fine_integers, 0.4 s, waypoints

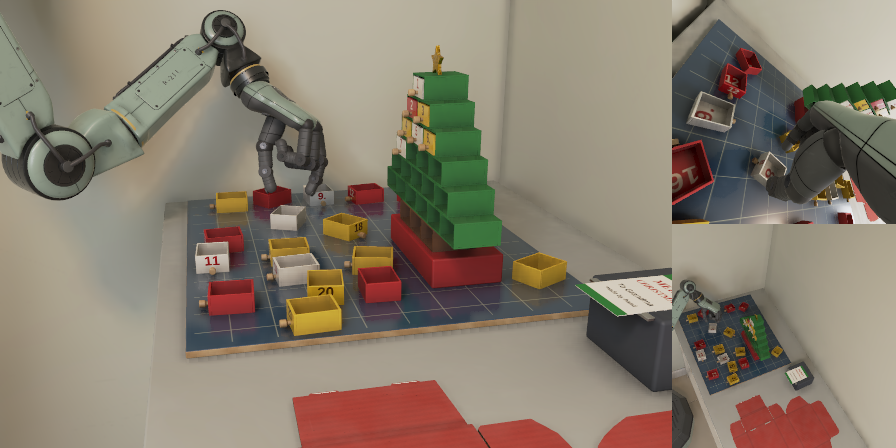R 559 151 74, -12 -23 -97, 89 -46 0, 30, tips 20 22 149, 19 90 150, 8 52 89, -13 48 80. Base. Camera 380 -938 363, 22 93 -31, 97 -23 -1
55905,15103,7359,25527,15534,-3354,2975,1957,2205,14865,1918,8956,15027,829,5224,8899,-1327,4843,7974,0,0,0

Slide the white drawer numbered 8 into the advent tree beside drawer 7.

55971,14997,3624,25523,15525,-3392,2921,1968,2187,14862,1903,8930,15026,825,5256,8884,-1326,4843,7984,4,0,0
